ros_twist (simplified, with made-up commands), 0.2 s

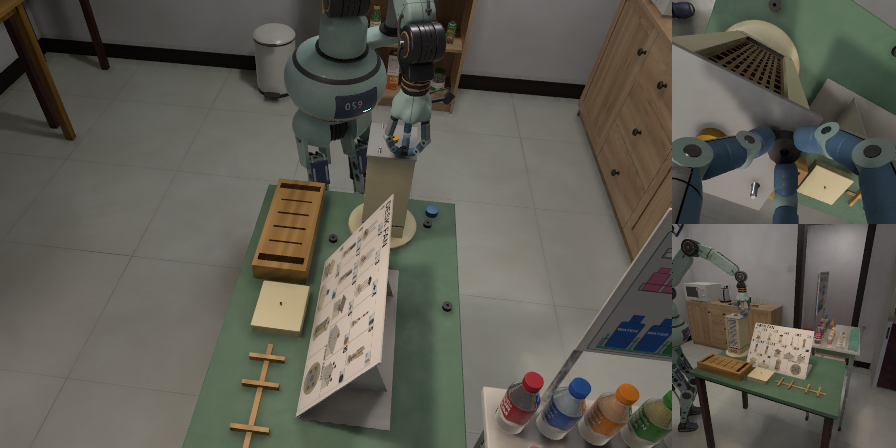R 531 -113 315, 1 -2 -100, 82 -58 2, 18, tips 0 -16 146, 15 8 146, -15 11 146. Base. Camera 1316 -690 1041, -62 32 -72, 44 90 3

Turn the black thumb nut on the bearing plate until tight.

twist: {linear: {x: -0.001, y: 0.002, z: 0.000}, angular: {x: 0.07, y: -0.04, z: -2.03}}
gripper: {position: 0.003}
thumb: {thumb_x: 0.000, thumb_y: 0.000, thumb_z: 0.000}
index: {index_x: -0.005, index_y: 0.004, index_z: 0.001}
middle: {middle_x: -0.003, middle_y: -0.007, middle_z: -0.003}
cmd_vel: {linear: {x: 0.000, y: 0.000}, angular: {z: 0.00}}
